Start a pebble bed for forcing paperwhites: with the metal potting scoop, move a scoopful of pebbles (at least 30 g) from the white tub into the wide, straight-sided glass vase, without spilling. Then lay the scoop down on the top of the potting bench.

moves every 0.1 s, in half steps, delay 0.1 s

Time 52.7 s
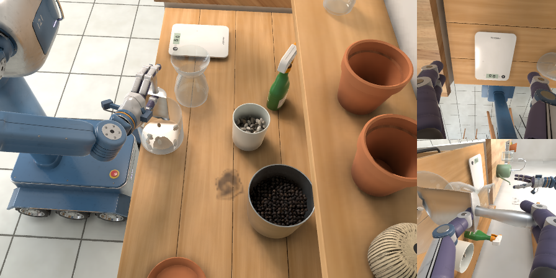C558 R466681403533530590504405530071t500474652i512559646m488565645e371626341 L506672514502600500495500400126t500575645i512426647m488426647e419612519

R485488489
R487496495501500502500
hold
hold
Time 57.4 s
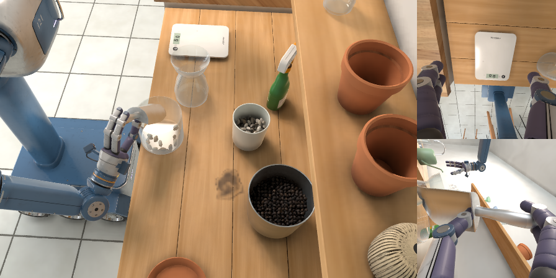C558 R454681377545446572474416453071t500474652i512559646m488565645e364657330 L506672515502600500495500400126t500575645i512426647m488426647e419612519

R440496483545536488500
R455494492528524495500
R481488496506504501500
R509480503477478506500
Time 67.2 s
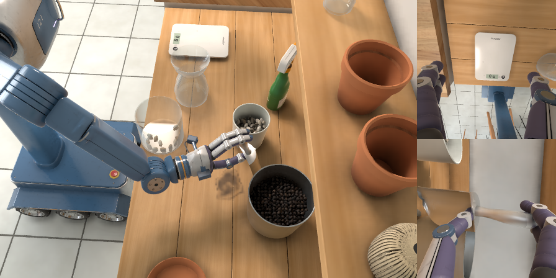C558 R526695365596498529496400507071t500474652i512559646m488565645e411636362 L506671514502600500495500400126t500575645i512426647m488426647e419612519

R516520501
R504518495
R497514495
hold
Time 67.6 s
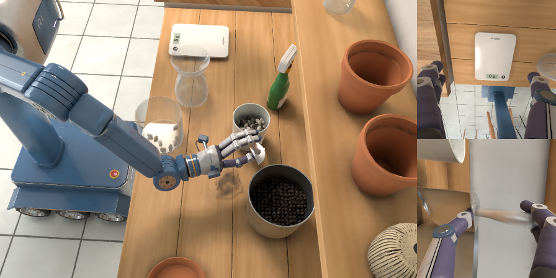C558 R532699366596495526494400506071t500474652i512559646m488565645e417642367 L506672514502600500495500400126t500575645i512426647m488426647e419612519

R493500497
hold
hold
hold
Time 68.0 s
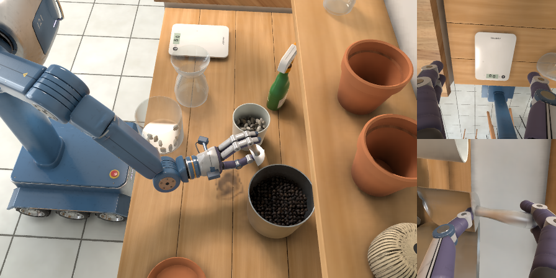C558 R532700366596495526494400506071t500474652i512559646m488566645e418643368 L506672514502600500495500400126t500575645i512426647m488426647e419612519

hold
hold
hold
hold
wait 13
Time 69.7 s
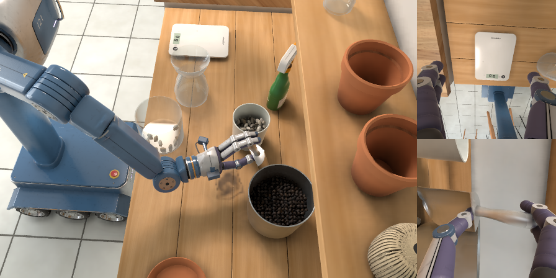C558 R532700366596495526494400506071t500474652i512559646m488566645e418643367 L506672514502600500495500400126t500575645i512426647m488426647e419612519

hold
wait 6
R486500490
R477502482
R474500479
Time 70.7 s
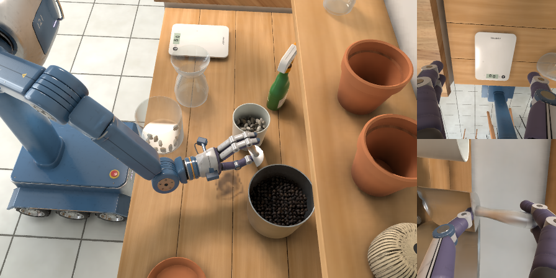C558 R530701365596495526494400506071t500474652i512559646m488566645e417643367 L506672515502600500495500400126t500575645i512426647m488426647e419612519

R472500481
R470500482
R470498482
R469496480
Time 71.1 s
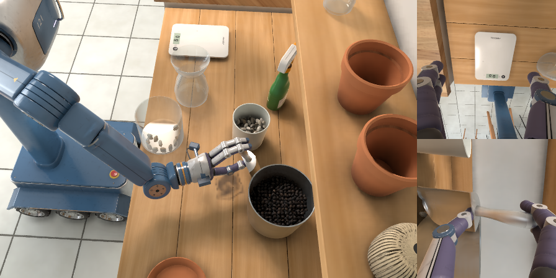C558 R525701362596495526494400506071t500474652i512559646m488565645e414642362 L506672514502600500495500400126t500575645i512426647m488426647e419612519

R468496476500500500500
R465498474503498501500
R461494469504496502500
R457492469503494505500
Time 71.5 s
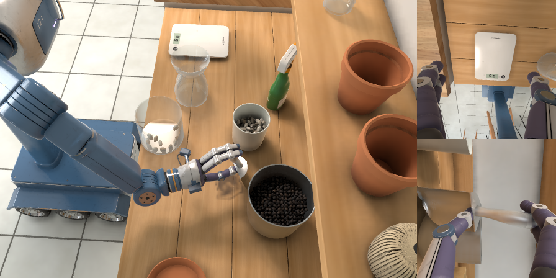C558 R519701357596495527494400504071t500474652i512559646m488565645e409641357 L506672514502600500495500400126t500575645i512426647m488426647e419612519

R453492471502494506500
R452492473501494504500
R448492475501494504500
R444492478499494506500
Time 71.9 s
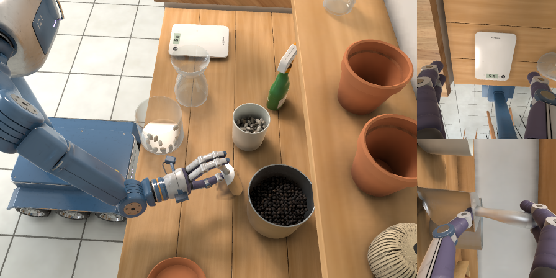C558 R510701352595498532497400503071t500474652i512559646m488565645e399640348 L506672514502600500495500400126t500575645i512426647m488426647e419612519

R443490481498494504500
R447490483498494504500
R454492486498496504500
R459492487498498504500
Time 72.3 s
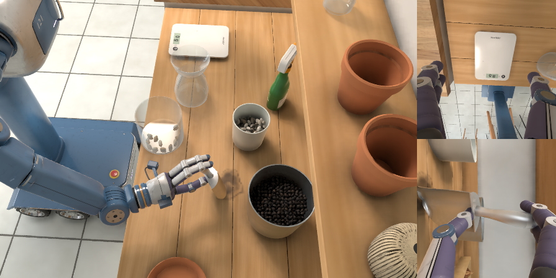C558 R500700349593502537500400504071t500474652i512559646m488565645e385642339 L506672514502600500495500400126t500575645i512426647m488426647e419612519

R463492489498498504500
R470492492
R477492492
hold
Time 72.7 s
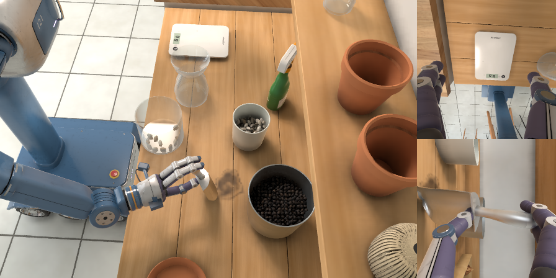C558 R495699348593504538502400505071t500474652i512559646m488565645e375645334 L506672514502600500495500400126t500575645i512426647m488426647e419612519

R487494495
hold
hold
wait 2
R485492496
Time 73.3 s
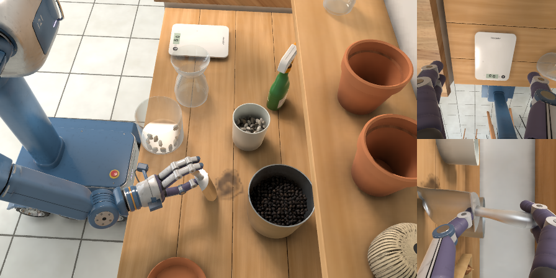C558 R495699347592503538502400505071t500474652i512559646m488565645e374646334 L506672514502600500495500400126t500575645i512426647m488426647e419612519

hold
hold
hold
R503458493499498513500
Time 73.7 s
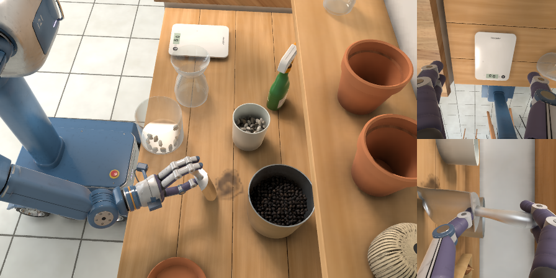C558 R494699348592503538502400505071t500474652i512559646m488565645e373646333 L506672514502600500495500400126t500575645i512426647m488426647e419612519

R521428488497498524500
R537430487495504535500
R549448493492508545500
R558460499490516546500
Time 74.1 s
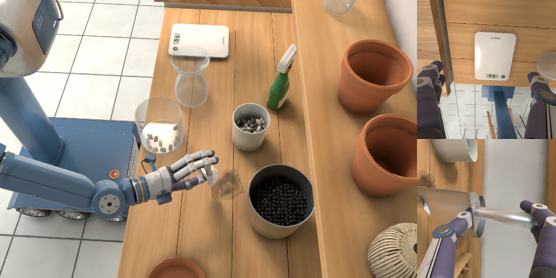C558 R502689346590522537521403507071t500474652i512559646m488565645e374638336 L506672514502600500495500400126t500575645i512426647m488426647e419612519

R561466507488526542500
R557472512484542533500
R546480514478550525500
R524488510479546512500
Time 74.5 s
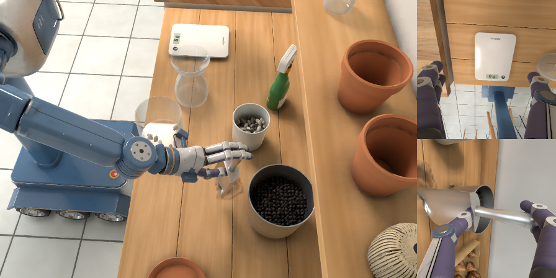C558 R517684347585550513550414509071t500474652i512559646m488565645e388620352 L506672514502600500495500400126t500575645i512426647m488426647e419612519

R503498508484534501500
R491506501491518501500
R491506497496508501500
R491504497
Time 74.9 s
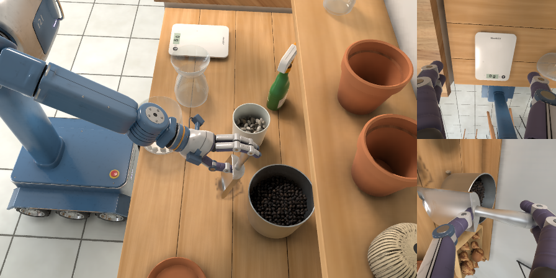C558 R519683349584554491555417507071t500474652i512559646m488565645e394613364 L506672515502600500495500400126t500575645i512426647m488426647e419612519

hold
hold
hold
R491502487496514498500
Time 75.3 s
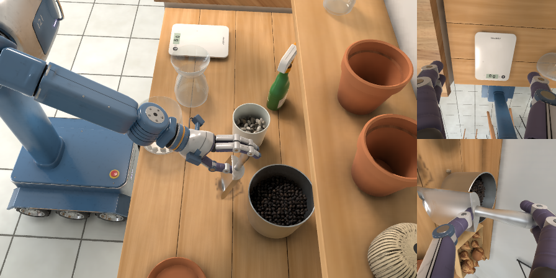C558 R519683348584554490555417507071t500474652i512559646m488565645e394613364 L506672515502600500495500400126t500575645i512426647m488426647e419612519

R488502476492528498500
R491502487486530497500
R493506505483528497500
R502516538485526493500
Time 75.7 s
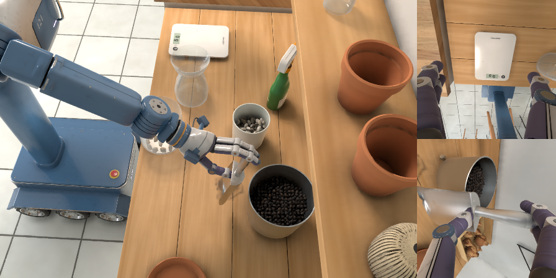C558 R519683345581551472554416503071t500474652i512559646m488565645e396611368 L506672514502600500495500400126t500575645i512426647m488426647e419612519

R510524566491524487500
R520522574496520481500
R528516568499516474500
R535510561503510469500
